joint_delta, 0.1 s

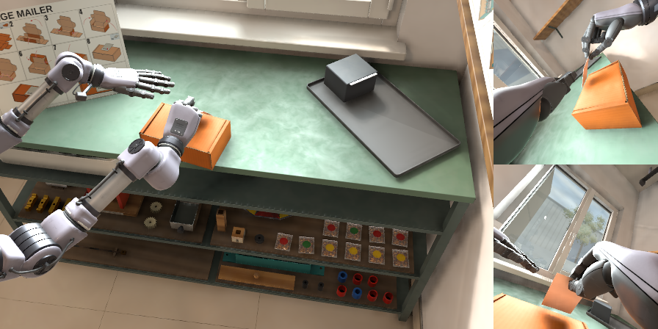R joints 43 -7 65 67 -31 -55, 791 -43 956, 66 56 -50, 51 15 85, 0, tips 15 42 124, 21 52 125, 5 55 125, -12 43 56, -28 40 50. L joints 45 -6 70 25 -64 -30, 742 118 892, 30 -23 -93, -79 49 -37, 28, tips 56 -104 74, 30 -140 101, 5 -153 103, -20 -144 98, -44 -122 85. Torso joints 357. Base. Camera 302 -908 1866, 41 51 -76, 77 -64 -2

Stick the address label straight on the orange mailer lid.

R499501495505505500500t503509497i499494498m500498499r500499500l500500500 L501500499500500500501t501501500i500497496m500499499r500500500l500500501
